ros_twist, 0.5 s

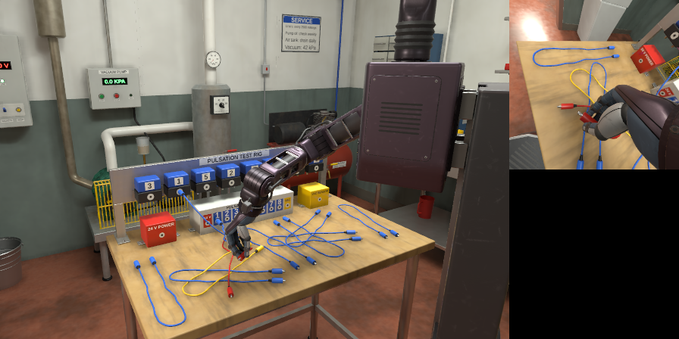R 412 6 920, -35 9 -93, 94 7 -35, 9, tips 14 28 104, 19 49 105, 3 49 105, -11 44 102, -24 45 92. Base. Camera -54 749 1414, 48 -83 -28, -87 -50 0

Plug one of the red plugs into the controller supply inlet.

twist: {linear: {x: -0.004, y: -0.004, z: 0.004}, angular: {x: 0.00, y: 0.04, z: -0.06}}
gripper: {position: 0.000}
thumb: {thumb_x: 0.000, thumb_y: 0.000, thumb_z: 0.000}
index: {index_x: 0.000, index_y: 0.000, index_z: 0.000}
middle: {middle_x: 0.000, middle_y: 0.000, middle_z: 0.000}
ring: {ring_x: 0.000, ring_y: 0.000, ring_z: 0.000}
little: {little_x: 0.000, little_y: 0.000, little_z: 0.000}
cmd_vel: {linear: {x: 0.000, y: 0.000}, angular: {z: 0.000}}
